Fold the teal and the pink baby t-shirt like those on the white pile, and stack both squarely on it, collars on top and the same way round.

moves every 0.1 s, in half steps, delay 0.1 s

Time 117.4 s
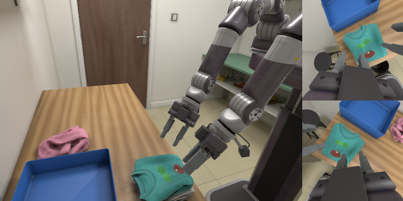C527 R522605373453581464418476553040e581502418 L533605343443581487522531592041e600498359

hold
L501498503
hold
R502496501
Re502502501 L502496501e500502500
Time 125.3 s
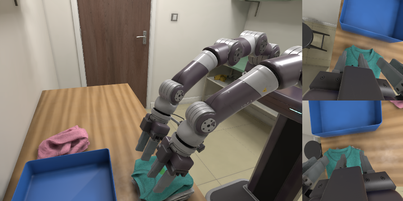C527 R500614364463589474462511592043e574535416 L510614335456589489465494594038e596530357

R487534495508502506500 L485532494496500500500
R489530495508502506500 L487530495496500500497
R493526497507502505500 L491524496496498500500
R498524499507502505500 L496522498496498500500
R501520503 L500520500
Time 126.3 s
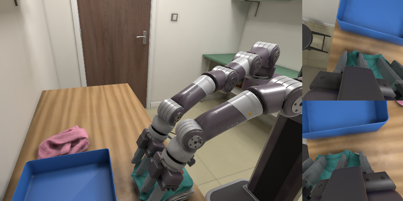C527 R496627362458589482464501593040e574560413 L506627333457589485464498593035e594550357

hold
hold
R505502504500500500490 L504502502500500500495
R505502504500500500490
R505502504501500498504 L504504502
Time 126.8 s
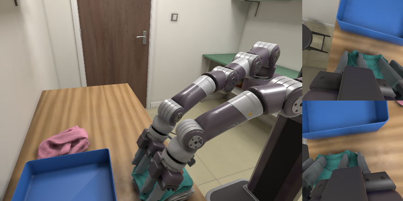C527 R496627362457589482464502593030e574561413 L506627334456589486465498593030e594550357

hold
hold
hold
R505502504500500500490 L504504500501500498494
hold
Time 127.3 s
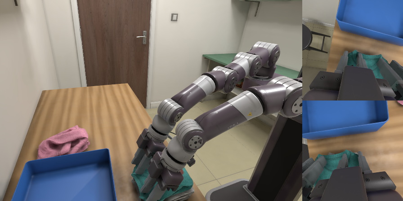C527 R496627362458589482464502593034e574561413 L506627334456589486465498593030e594550357

R506502502502500501494
R505502504502500501504 L506504500498500499500
hold
hold
R506502502501498498491 L506504500500500500496
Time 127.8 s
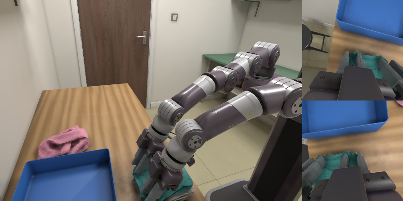C527 R496627362457589482464501593028e574561413 L506627334457589486465498593024e594551357

hold
R505504504500500500495
R504504506500500500503
R506502507
hold
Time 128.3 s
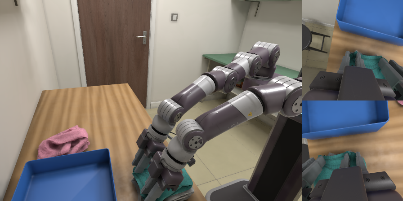C527 R496627362458589481463502593023e574561413 L506627334456589486465498593021e594550357

hold
R505502504503500499500
R505502504503500499490 L506504500499500497494
R505502504501500498490
R507504505
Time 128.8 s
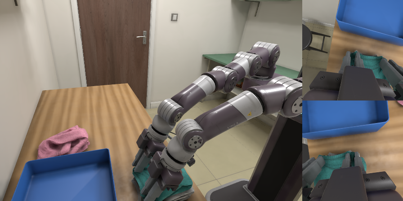C527 R496627362458589482463502593013e574561413 L506627334457589486465498593015e594550357

R507504505502500501504
hold
L504506500
R505502504501500498492 L504506500500500500495
hold
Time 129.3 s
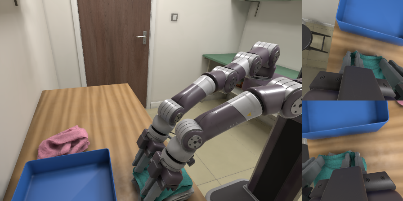C527 R496627362457589482464502593017e574561413 L506627334457589485465498594015e594551357

R505504504
R504504506502500501503
hold
R507504505501500498500
R507504505501500498494 L506506500501500498494
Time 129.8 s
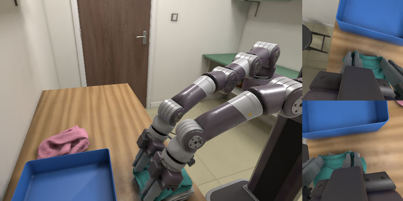C527 R496627362457589482464501593012e574561413 L506627334456589486465498594011e594551357

R505504504501500498494 L506506500501500498494
hold
hold
hold
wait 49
R504492506e496468498 L506494500
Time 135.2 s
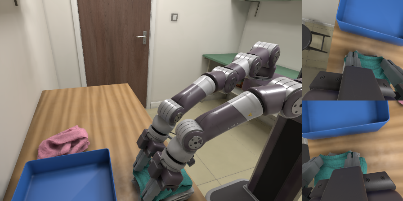C527 R496627362458589482464502593004e574561413 L506627334456589486465497593004e594551357

R504480506 L508482501
R508472508502500501500 L508474501
R510466506 L510468502
R513464505 L512466503
R512468507 L514468504
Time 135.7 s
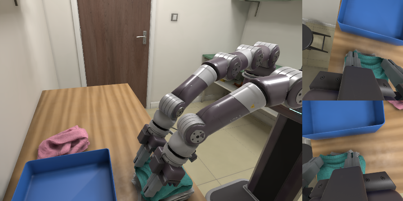C527 R497622362458589482464501593004e573547412 L507622334457589486465497593004e594544357

R510470506 L512470503
R512472507501500498500 L511470505499500497500
R514468508502500496500 L515468506
R518468510 L517468505501500498500
R520470508501500498500 L519468506502500496500
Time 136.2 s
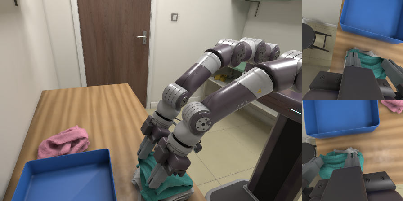C527 R500614364459590483464502593004e574535412 L510614335457589486465498593004e595533358

R520470508501500498500 L523470507
R521470511502500496500 L523468507
R521472511 L521470507499500497500
R514480508 L516480504
hold
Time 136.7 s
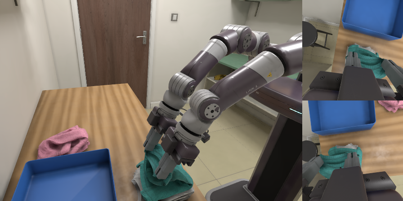C527 R505606365461590483464502593004e576523413 L515606337459590486464498593004e598522359

R501500503
hold
hold
hold
hold
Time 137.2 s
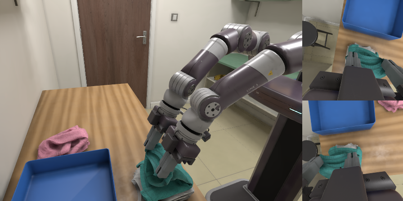C527 R505606365461590483464502593004e577522413 L515606337460591486464498593004e598522359

R505498504 L506496502
R518488510503500499500 L518486508501500498500
R531476513504500495500 L532474511502500494500
R537466515502500494500 L540468514502500494500
R539466516502500494500 L538466514502500494500
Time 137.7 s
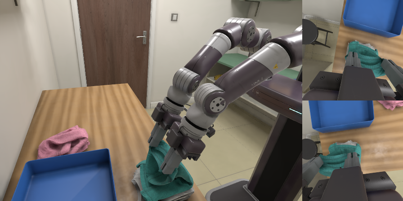C527 R509603367463591484464501593004e578518414 L519603339462592488464498593004e600517359

R535468515502500494500 L536466513500500494500
R531468513502500494500 L532466511500500494500
R530466512503500493500 L530464510502500494500
R528464512 L528464510502500494500
R524462510502500496500 L527462509
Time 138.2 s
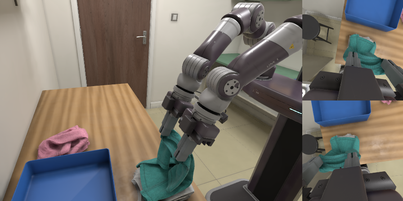C527 R518594370467593486464502593004e583506417 L528594342466593489464497593004e606506361

R524462510 L525462508499502497500
R522460509 L523462507
R520460510 L521460507
R518460510 L519458506
R514462508 L516460504
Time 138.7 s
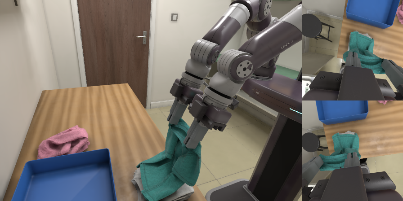C527 R524584373468594486464502593004e588497420 L533584344467594490465498594004e611497363

R509474504 L510472502
hold
hold
hold
R501498503
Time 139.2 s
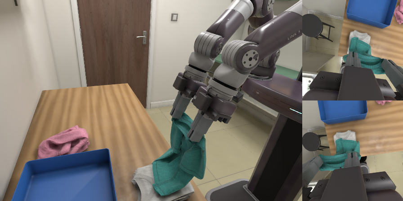C527 R525580373469594486464502593004e590494421 L535580345467594490465498594004e614494363

R501492503 L504492500
R501482503e496486498 L504482500e496484498
R501472503e495474496 L503470499e494472498
R501462503e495464496 L500462500e494464498
R501456503e496460498 L502454501e496458498
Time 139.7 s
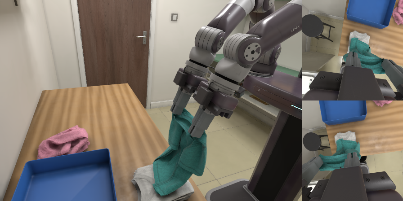C527 R525576373469594486464502593004e590490421 L535576345467594490465498594004e614490363

R499444502e498454499 L503442499e498452499
R501440503e500454500 L503440499e500452500
R502448501e498458499 L503446499e498458499
R502456501e497460497 L503454499e496460498
R501456503e496460498 L503454499e496458498
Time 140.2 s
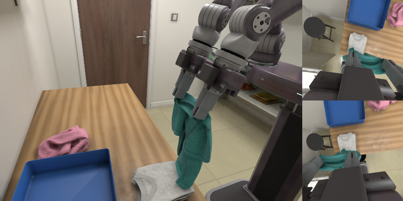C527 R525562373469594486464502593004e591477422 L535561345467594490465498594004e615477363

R499456502e496462498 L502456501e496460498
R499456502e496462498 L502458501e496462498
R501456503e496462498 L503456499e496462498
R501456503e496462498 L503456499e496462498
R502456501e496462498 L504454500e498462499
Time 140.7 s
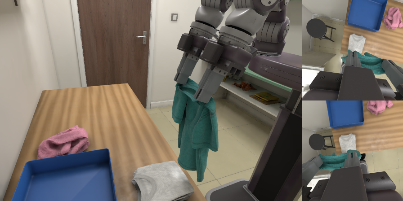C527 R525550373469594486464502593005e591465422 L535550345467594490465498594004e614465363

R500456500e497462497 L504456500e496462498
R501456503e496462498 L503456499e496460498
R501458503e496462498 L502458501e494462498
R499456502e496462498 L502458501e496462498
R499460502e497462497 L503458499e496462498
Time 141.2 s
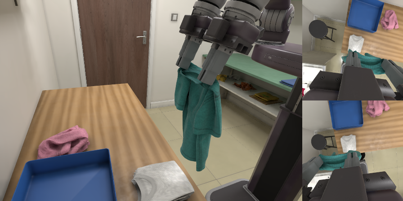C527 R525538373469594486464502593004e591454421 L535538345467594490465498594004e615453363

R501468503e495466496 L503466499e493464497
R501480503e495478496 L503478499e494478498
R502490501 Le496496498
hold
hold
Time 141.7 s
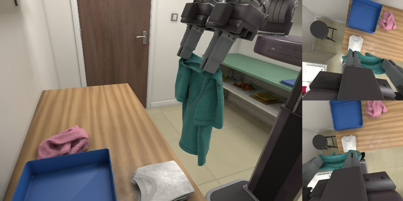C527 R525533373469594486464502593004e590446421 L535533345467594490465498594004e614446363

L502494501500500500500
R501496503
hold
hold
hold
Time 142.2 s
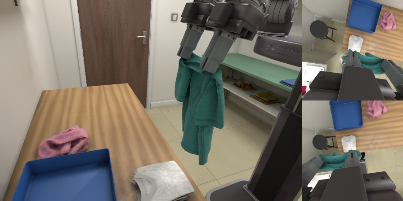C527 R525533373469594486464502593004e590446421 L535533345467594490465498593004e614446363

hold
hold
hold
hold
hold
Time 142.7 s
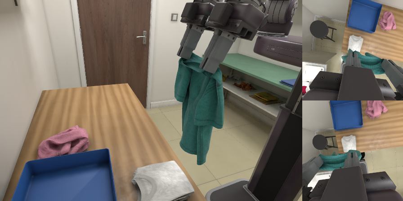C527 R525533373469594486464502593004e590446421 L535533345467594490465498593004e614446363

hold
hold
B500499500
B500494500
B500486500
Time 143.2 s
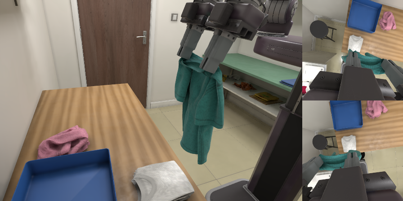C527 R525533373469594486464502593004e590446421 L535533345467594490465497593004e614446363

B500477499
B501468499
B501460499
B501453499
B500446499
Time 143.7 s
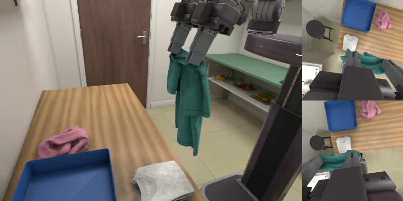C527 R518533389469594486464502593004e585446434 L528532360467594490465497594004e608446376

B501441499
B501437498
B501434498
B501432498
B501431498
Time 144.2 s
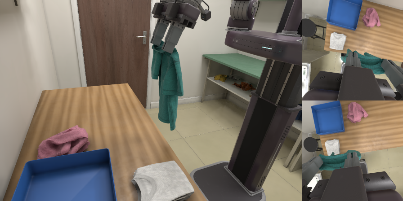C527 R505533421468594486465502594004e572446465 L515532392467594490465497594004e595446407

B501431498
B501433499
B501436499
B501440498
B501444498
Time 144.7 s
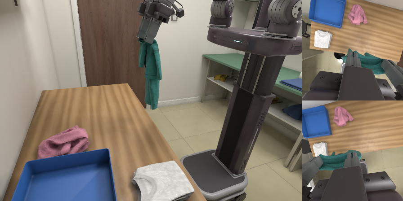C527 R491533456468594486466502594004e558446500 L500532428467594490466498594004e581446441

B500450499
B500458499
B501466499
B501473499
B500482500
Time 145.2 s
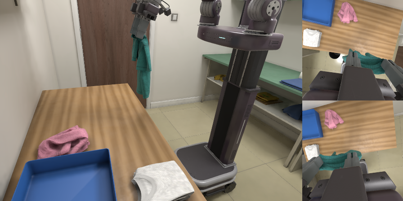C527 R481533479468594486466502594004e548446524 L491532451467594490466498594004e571446465

B500491500
B503494500
B509488500
B518477500
B526467500
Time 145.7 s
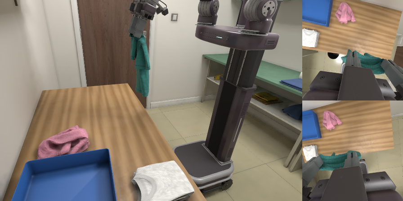C527 R478532483468594487466501594004e544446530 L487532454467594491466497594004e567446472

B532459500
B535454500
B536453500
B534456500
B530462500
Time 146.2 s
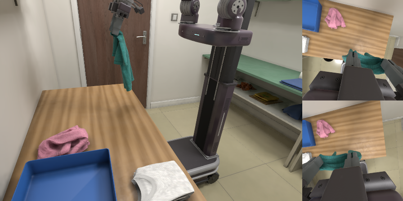C527 R450533500469594486466502594004e520446545 L459533472467594490467498594004e543446486

B523471500
B515481500
B506492500
hold
hold
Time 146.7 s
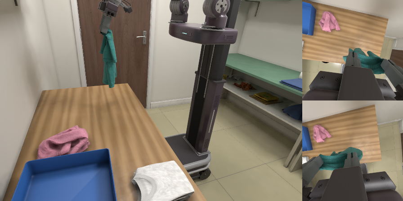C527 R438533508469594486466502594004e505446554 L447533479467594490466498594004e528445495

hold
hold
hold
hold
hold
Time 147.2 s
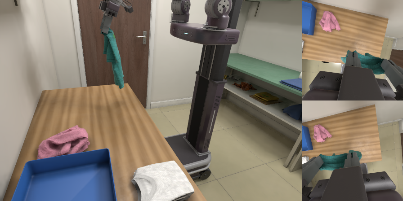C527 R439533507468594487466502594004e505446553 L448533478467594491467498594004e528446495

hold
hold
L504498502
hold
hold
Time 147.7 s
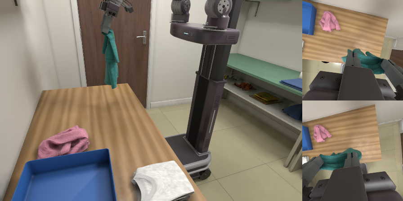C527 R439532507468594487466502594004e505446553 L449532478467594491466498594004e528446495

R501498503
hold
hold
hold
hold
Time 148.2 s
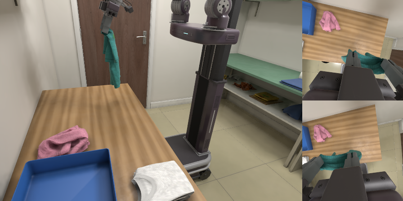C527 R439532507468594487466502594004e505446553 L448533478467594491466498594004e528446495

hold
hold
hold
hold
hold
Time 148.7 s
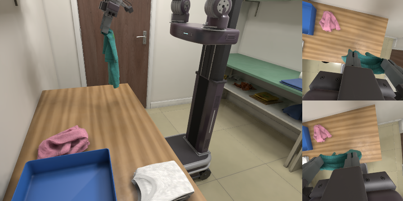C527 R439533507468594487466502594004e505446553 L448533478467594491466498594004e528446495

hold
hold
hold
hold
hold
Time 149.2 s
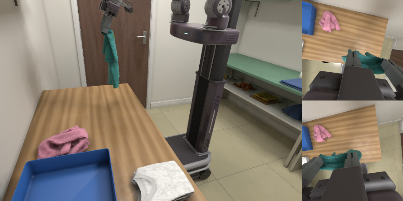C527 R439533507468594487466502594004e505446553 L448533478467594491466498594004e528446495

hold
hold
hold
hold
hold
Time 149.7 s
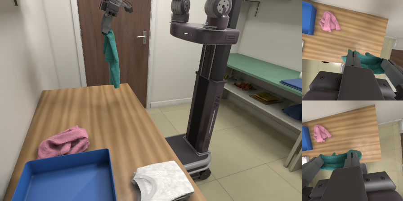C527 R439533507468594487466502594004e505446553 L448533478467594491466498594004e528446495

hold
hold
hold
hold
hold
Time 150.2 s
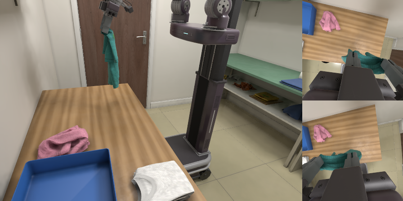C527 R439533507468594487466502594004e505446553 L448533478467594491466498594004e528446495

R486508498496500505500 L486508496498500506500
R468518498494498510500 L470516494497500512500
R460522496493498512500 L463522495496500514500
R458520496492500514500 L461522495496498516500
R460520496492500514500 L463522495496498516500
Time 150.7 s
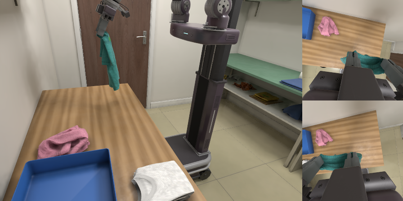C527 R432537505462591482465504594004e503449553 L442536477460591489466497594004e525449495

R462520497492498514500 L466520494496500516500
R462520497492498514500 L467520495496500516500
R462518497492498514500 L466520494496500516500
R461520495492498514500 L463520495496500516500
R461520495492500514500 L463522495496500516500
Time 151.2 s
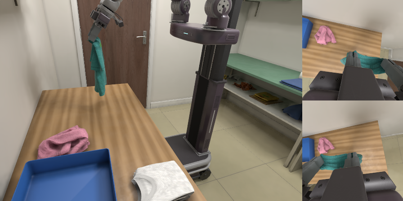C527 R421543504452584475463506593004e498456552 L431542475448584485466496594004e521457494

R460520496492500514500 L465522496496498516500
R460520496492498514500 L465522496496498516500
R462520497492498514500 L465520496496500516500
R464518498492500514500 L467518495496500514500
R478510500 L482512497
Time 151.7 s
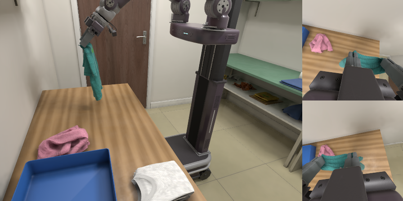C527 R410549502443576469461509592004e492465552 L421549473438576482466495594004e516467494

R495502502498500504500 L496502500498500504500
R501496503
hold
hold
hold
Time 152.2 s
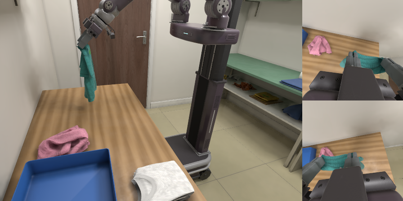C527 R408550502441574468461509592004e491468552 L419550473436574481466494594004e515471494

hold
L503498499
R504496502e500506500 Le500506500
Re502508501 Le500508500
Re503510503 Le503510499
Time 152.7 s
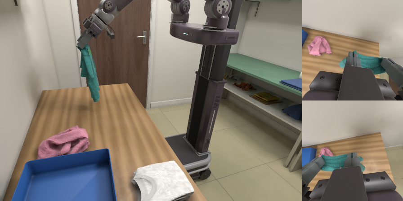C527 R408550502441574468461509592004e491468552 L419550473436574481466494594004e515471494

Re503512503 L504496502e504512500
R503496503e503514503 Le504512500
Re505514504 Le504512500
Re505514504 Le504514500
Re503514503 Le504514500
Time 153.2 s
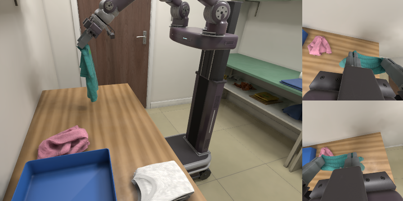C527 R408550502441574468461509592004e493471553 L419550473436574481466494594004e516473494

Re503514503 Le504512500
Re503514503 Le503512499
Re503514503 Le503512499
Re503514503 Le503514499
Re503514503 Le504514500
